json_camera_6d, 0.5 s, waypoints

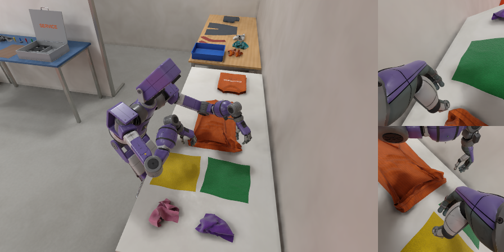R -9 105 1433, -4 75 66, 100 -3 9, 36, tips 15 22 124, 21 72 126, 4 72 125, -13 72 121. L 340 94 1448, -2 76 65, -66 -50 56, 35, tips 15 -22 124, 21 -72 125, 4 -72 126, -13 -73 121. Base. Camera 1956, 2 -75 -66
{"right": {"position": [-0.009, 0.105, 1.433], "rotation": [-0.088, -0.657, 0.749, 0.995, -0.027, 0.093], "gripper": 0.036, "thumb": [0.015, 0.022, 0.124], "index": [0.021, 0.072, 0.126], "middle": [0.004, 0.072, 0.125], "ring": [-0.013, 0.072, 0.121]}, "left": {"position": [0.340, 0.094, 1.448], "rotation": [-0.751, 0.421, -0.508, -0.660, -0.501, 0.560], "gripper": 0.035, "thumb": [0.015, -0.022, 0.124], "index": [0.021, -0.072, 0.125], "middle": [0.004, -0.072, 0.126], "ring": [-0.013, -0.073, 0.121]}, "base": [0.000, 0.000, 0.000]}

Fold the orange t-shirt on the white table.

{"right": {"position": [-0.004, 0.065, 1.559], "rotation": [-0.360, -0.619, 0.698, 0.933, -0.225, 0.282], "gripper": 0.036, "thumb": [0.015, 0.021, 0.124], "index": [0.021, 0.073, 0.125], "middle": [0.004, 0.072, 0.126], "ring": [-0.013, 0.072, 0.121]}, "left": {"position": [0.373, 0.097, 1.533], "rotation": [-0.775, 0.404, -0.487, -0.632, -0.518, 0.576], "gripper": 0.036, "thumb": [0.015, -0.021, 0.125], "index": [0.021, -0.072, 0.125], "middle": [0.004, -0.072, 0.126], "ring": [-0.013, -0.073, 0.121]}, "base": [0.000, 0.000, 0.000]}
